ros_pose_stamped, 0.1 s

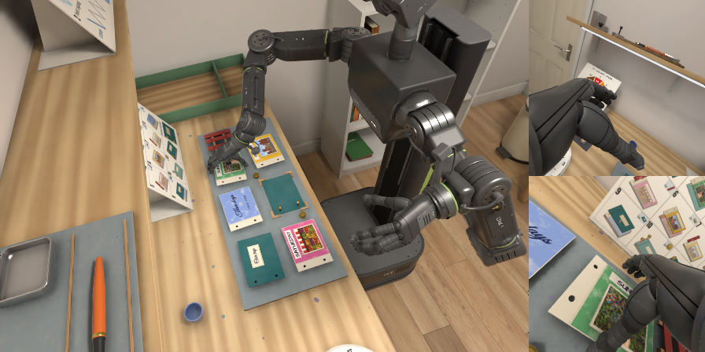R 574 -89 28, 4 -1 -100, 100 -6 4, 81, tips 13 -24 96, 17 102 96, 3 103 97, -11 103 94, -24 98 78. L 397 455 410, 72 -56 -41, -64 -76 -8, 81, tips 13 10 103, 18 -89 104, 3 -90 105, -11 -90 102, -24 -88 86. Base. Camera 626 745 946, -13 -63 -76, -95 29 -7
right_pose: {position: {x: 0.5739, y: -0.0893, z: 0.0281}, orientation: {x: 0.728, y: 0.685, z: 0.014, w: 0.017}}
right_gripper: {position: 0.0806}
right_thumb: {thumb_x: 0.0128, thumb_y: -0.0238, thumb_z: 0.0957}
right_index: {index_x: 0.0175, index_y: 0.1021, index_z: 0.0961}
right_middle: {middle_x: 0.0033, middle_y: 0.1027, middle_z: 0.0974}
right_ring: {ring_x: -0.0106, ring_y: 0.1027, ring_z: 0.0941}
right_little: {little_x: -0.0236, little_y: 0.0983, little_z: 0.0776}
left_pose: {position: {x: 0.3971, y: 0.4552, z: 0.4100}, orientation: {x: 0.782, y: -0.308, z: 0.520, w: 0.153}}
left_gripper: {position: 0.0806}
left_thumb: {thumb_x: 0.0127, thumb_y: 0.0103, thumb_z: 0.1033}
left_index: {index_x: 0.0177, index_y: -0.0890, index_z: 0.1043}
left_middle: {middle_x: 0.0033, middle_y: -0.0895, middle_z: 0.1053}
left_ring: {ring_x: -0.0105, ring_y: -0.0901, ring_z: 0.1021}
left_little: {little_x: -0.0237, little_y: -0.0879, little_z: 0.0857}
base: {forward: 0.0000, left: 0.0000, turn_left: 0.000}

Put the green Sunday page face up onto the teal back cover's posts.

right_pose: {position: {x: 0.5739, y: -0.0891, z: 0.0165}, orientation: {x: 0.729, y: 0.685, z: 0.015, w: 0.018}}
right_thumb: {thumb_x: 0.0125, thumb_y: -0.0233, thumb_z: 0.0953}
right_index: {index_x: 0.0174, index_y: 0.1017, index_z: 0.0962}
right_middle: {middle_x: 0.0034, middle_y: 0.1027, middle_z: 0.0973}
right_ring: {ring_x: -0.0105, ring_y: 0.1027, ring_z: 0.0940}
right_little: {little_x: -0.0235, little_y: 0.0992, little_z: 0.0766}
left_pose: {position: {x: 0.3969, y: 0.4553, z: 0.4100}, orientation: {x: 0.782, y: -0.308, z: 0.520, w: 0.153}}
left_thumb: {thumb_x: 0.0126, thumb_y: 0.0103, thumb_z: 0.1033}
left_ring: {ring_x: -0.0106, ring_y: -0.0901, ring_z: 0.1021}
base: {forward: 0.0000, left: 0.0001, turn_left: 0.000}
